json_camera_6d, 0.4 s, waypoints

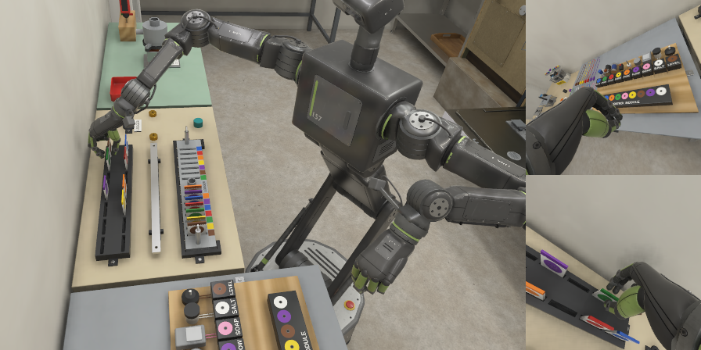R -475 -70 1310, -9 74 67, -98 7 -20, 18, tips 15 30 125, 24 63 126, 6 63 125, -10 41 66, -21 39 60. L 205 223 885, -10 74 67, 75 -39 54, 0, tips 15 -42 124, 24 -50 125, 6 -50 125, -10 -42 60, -22 -40 55. Base. Camera 947, 9 -73 -67
{"right": {"position": [-0.475, -0.070, 1.310], "rotation": [0.199, 0.673, -0.713, -0.976, 0.072, -0.204], "gripper": 0.018, "thumb": [0.015, 0.030, 0.125], "index": [0.024, 0.063, 0.126], "middle": [0.006, 0.063, 0.125], "ring": [-0.010, 0.041, 0.066], "little": [-0.021, 0.039, 0.060]}, "left": {"position": [0.205, 0.223, 0.885], "rotation": [-0.658, -0.553, 0.511, 0.747, -0.390, 0.539], "gripper": 0.000, "thumb": [0.015, -0.042, 0.124], "index": [0.024, -0.050, 0.125], "middle": [0.006, -0.050, 0.125], "ring": [-0.010, -0.042, 0.060], "little": [-0.022, -0.040, 0.055]}, "base": [0.000, 0.000, 0.000]}

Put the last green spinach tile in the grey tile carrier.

{"right": {"position": [-0.475, -0.070, 1.311], "rotation": [0.198, 0.680, -0.706, -0.976, 0.067, -0.209], "gripper": 0.005, "thumb": [0.015, 0.037, 0.125], "index": [0.024, 0.057, 0.126], "middle": [0.006, 0.058, 0.125], "ring": [-0.010, 0.041, 0.065], "little": [-0.021, 0.039, 0.059]}, "left": {"position": [0.205, 0.223, 0.885], "rotation": [-0.658, -0.553, 0.511, 0.747, -0.390, 0.539], "gripper": 0.000, "thumb": [0.015, -0.044, 0.123], "index": [0.023, -0.049, 0.125], "middle": [0.006, -0.049, 0.124], "ring": [-0.010, -0.042, 0.060], "little": [-0.021, -0.040, 0.055]}, "base": [0.000, 0.000, 0.000]}
